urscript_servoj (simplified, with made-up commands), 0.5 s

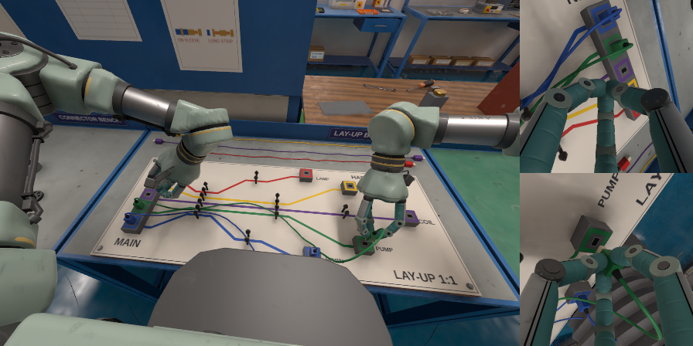R joints 104 45 -114 113 -92 108 25, 330 -231 907, -54 -2 -84, -84 -1 54, 9, tips 0 -8 144, 14 5 146, -14 4 146. L joints 108 32 -118 123 -134 137 133, 381 285 933, -10 63 -77, -12 76 64, 0, tips 0 6 147, 6 -4 146, -5 -4 147. Torso joints 308. Base. Camera 104 8 1340, 66 7 -75, 10 -99 0
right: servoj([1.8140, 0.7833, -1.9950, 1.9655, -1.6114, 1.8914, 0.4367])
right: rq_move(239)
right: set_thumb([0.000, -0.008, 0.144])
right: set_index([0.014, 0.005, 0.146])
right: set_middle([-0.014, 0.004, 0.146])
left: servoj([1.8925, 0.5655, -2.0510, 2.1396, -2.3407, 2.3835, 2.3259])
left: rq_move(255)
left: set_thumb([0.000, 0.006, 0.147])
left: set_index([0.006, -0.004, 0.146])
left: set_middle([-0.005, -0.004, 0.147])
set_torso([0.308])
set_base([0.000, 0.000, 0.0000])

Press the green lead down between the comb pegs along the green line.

right: servoj([1.8116, 0.7872, -1.9955, 1.9687, -1.6155, 1.8861, 0.4413])
right: rq_move(255)
right: set_thumb([0.000, -0.004, 0.142])
right: set_index([-0.007, -0.002, 0.134])
right: set_middle([0.005, 0.000, 0.135])
left: servoj([1.8924, 0.5618, -2.0515, 2.1366, -2.3401, 2.3850, 2.3255])
left: set_thumb([0.000, 0.003, 0.145])
left: set_index([0.003, -0.001, 0.144])
left: set_middle([-0.001, -0.002, 0.144])
set_base([0.000, 0.000, -0.0001])
